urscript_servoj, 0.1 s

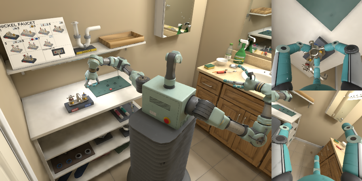R joints 41 46 19 117 -90 100 -134, 398 -250 293, 29 95 -9, 95 -30 -4, 142, tips 0 -82 147, 71 41 147, -71 41 147. L joints 93 66 62 118 -34 -134 10, -119 634 128, -11 31 -94, 76 -58 -28, 38, tips 0 30 133, 23 -13 132, -23 -12 132. Torso joints 249. Base. Camera -793 -466 861, 63 56 -54, 66 -75 -1
servoj([0.7110, 0.8012, 0.3314, 2.0344, -1.5745, 1.7481, -2.3329]) # right
rq_move(0) # right
set_thumb([0.000, -0.082, 0.147]) # right
set_index([0.071, 0.041, 0.147]) # right
set_middle([-0.071, 0.041, 0.147]) # right
servoj([1.6315, 1.1525, 1.0881, 2.0587, -0.5977, -2.3344, 0.1768]) # left
rq_move(187) # left
set_thumb([0.000, 0.030, 0.133]) # left
set_index([0.023, -0.013, 0.132]) # left
set_middle([-0.023, -0.012, 0.132]) # left
set_torso([0.249])
set_base([0.000, 0.000, 0.0000])

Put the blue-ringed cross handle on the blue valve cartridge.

servoj([0.7120, 0.8014, 0.3306, 2.0338, -1.5748, 1.7482, -2.3327]) # right
servoj([1.7348, 1.2388, 0.9751, 2.0001, -0.6435, -2.3762, 0.3377]) # left
rq_move(213) # left
set_thumb([0.000, 0.021, 0.129]) # left
set_index([0.010, -0.006, 0.126]) # left
set_middle([-0.010, -0.006, 0.126]) # left
